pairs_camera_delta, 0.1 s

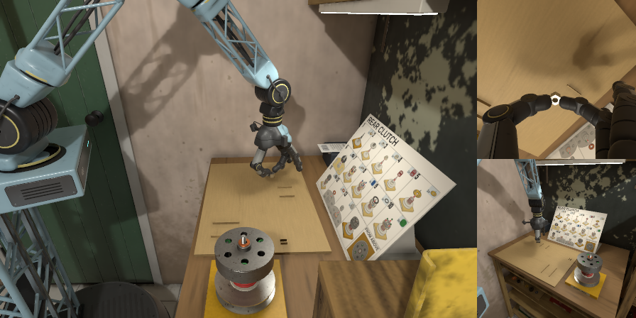R 112 45 964, 5 88 47, 83 -30 48, 11, tips 0 -20 159, 30 108 170, 0 14 160, -30 99 175. Camera 570, -4 -89 -46

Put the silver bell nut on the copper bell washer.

position x=-13 y=-5 z=-57 rotation rx=-0.7 ry=-12.3 rz=-6.3 grip=-11 thumb thumb_x=+0 thumb_y=+4 thumb_z=-2 index index_x=+0 index_y=-4 index_z=+2 middle middle_x=+0 middle_y=-6 middle_z=-3 ring ring_x=+0 ring_y=-2 ring_z=+1
